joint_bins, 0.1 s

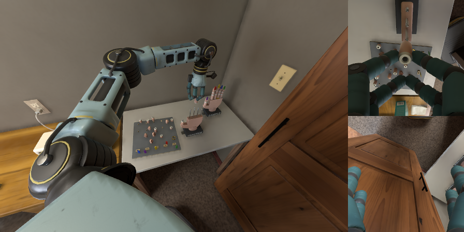R joints 161 26 -126 69 -34 115 126, 398 -189 605, 0 0 -100, 0 100 0, 112, tips 19 -66 131, 19 66 131, -19 66 131, -19 -66 131. L joints 107 40 -104 70 -78 96 -96, 557 280 291, -7 5 -100, -57 -82 0, 12, tips 19 13 130, 19 -15 131, -19 -6 128, -19 6 128. Torso joints 710. Base. Head 39 46. Camera 117 51 652, 54 44 -72, 63 -78 0

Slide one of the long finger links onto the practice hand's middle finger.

128 128 128 128 128 128 128 255 128 128 128 128 128 128 128 128 128 128 128 128 127 128 127 129 127 127 129 1 128 128 128 128 128 128 128 128 128 128 128 128 128 128 128 128 128 128
